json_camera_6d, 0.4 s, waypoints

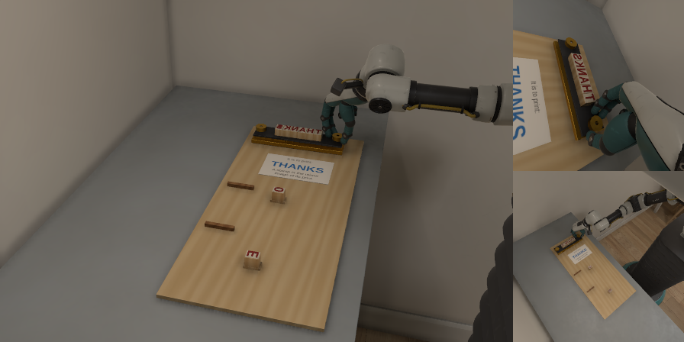R 184 -82 1281, 0 85 53, -53 -45 72, 28, tips 15 25 124, 24 68 126, 6 68 126, -10 40 63, -21 39 59. Base. Camera 654, 1 -85 -53
{"arm": {"position": [0.184, -0.082, 1.281], "rotation": [-0.846, 0.281, -0.452, -0.532, -0.451, 0.716], "gripper": 0.028, "thumb": [0.015, 0.025, 0.124], "index": [0.024, 0.068, 0.126], "middle": [0.006, 0.068, 0.126], "ring": [-0.010, 0.040, 0.063], "little": [-0.021, 0.039, 0.059]}, "base": [0.000, 0.000, 0.000]}

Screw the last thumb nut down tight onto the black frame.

{"arm": {"position": [0.185, -0.083, 1.282], "rotation": [-0.662, 0.387, -0.641, -0.749, -0.360, 0.556], "gripper": 0.028, "thumb": [0.015, 0.025, 0.124], "index": [0.024, 0.067, 0.126], "middle": [0.006, 0.068, 0.126], "ring": [-0.010, 0.040, 0.065], "little": [-0.021, 0.039, 0.059]}, "base": [0.000, 0.000, 0.000]}
